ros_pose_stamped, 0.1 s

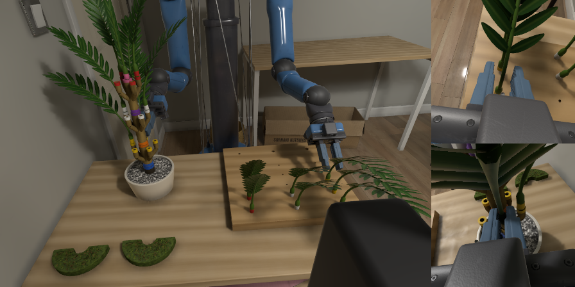R 582 -324 889, 91 -19 -37, -20 -98 0, 10. L 725 199 794, 81 -6 -58, -8 -100 0, 26. Base. Camera 1266 -165 1264, -84 6 -55, 11 99 -6
right_pose: {position: {x: 0.5819, y: -0.3243, z: 0.8894}, orientation: {x: 0.824, y: -0.085, z: 0.557, w: 0.056}}
right_gripper: {position: 0.0105}
left_pose: {position: {x: 0.7247, y: 0.1988, z: 0.7941}, orientation: {x: 0.888, y: -0.034, z: 0.458, w: 0.018}}
left_gripper: {position: 0.0256}
base: {forward: 0.0000, left: 0.0000, turn_left: 0.000}

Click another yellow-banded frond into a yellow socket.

right_pose: {position: {x: 0.5823, y: -0.3245, z: 0.8895}, orientation: {x: 0.835, y: -0.083, z: 0.542, w: 0.051}}
right_gripper: {position: 0.0005}
left_pose: {position: {x: 0.7260, y: 0.1978, z: 0.7940}, orientation: {x: 0.888, y: -0.034, z: 0.458, w: 0.017}}
base: {forward: -0.0001, left: 0.0000, turn_left: 0.000}
